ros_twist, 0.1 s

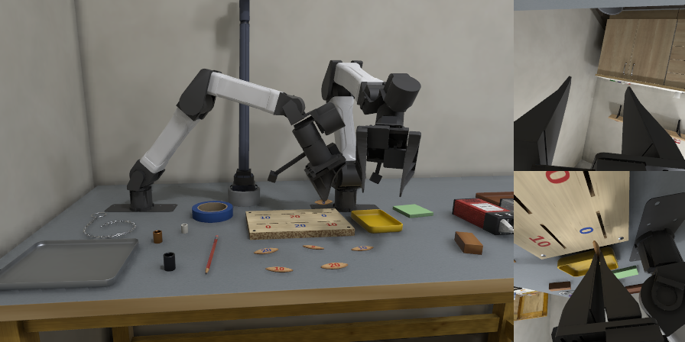R 162 214 65, -5 51 -86, -100 -6 2, 3. L 386 284 151, 79 -32 -52, 36 93 -2, 65. Camera 1044 43 334, -98 0 -22, 0 100 0

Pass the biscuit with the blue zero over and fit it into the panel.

right_twist: {linear: {x: -0.015, y: 0.011, z: -0.019}, angular: {x: -0.07, y: -0.12, z: 0.12}}
right_gripper: {position: 0.000}
left_twist: {linear: {x: 0.000, y: 0.000, z: 0.000}, angular: {x: 0.00, y: 0.00, z: 0.00}}
left_gripper: {position: 0.065}
